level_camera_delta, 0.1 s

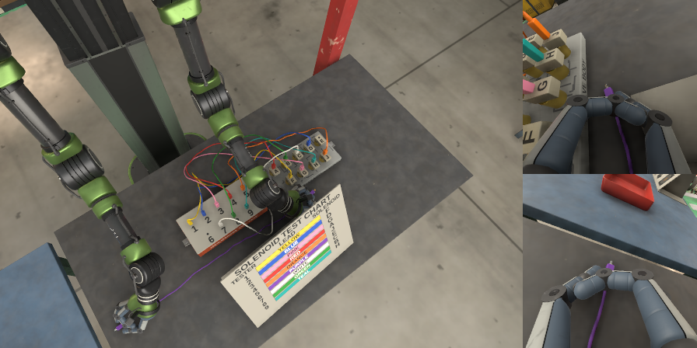R -414 1137 -41, -69 54 -49, -71 -37 60, 1, tips 0 -20 145, 12 -21 98, -12 18 146. L 187 1140 386, 62 60 51, 36 35 -86, 0, tips 0 13 145, 12 22 98, -12 -7 143. Base. Camera 1979, 1 93 38, 100 -1 0

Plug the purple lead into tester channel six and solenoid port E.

R500503501501500499499t500500500i500500501m500500500 L500500500500500500500t500488495i500500499m500517491 B500500500
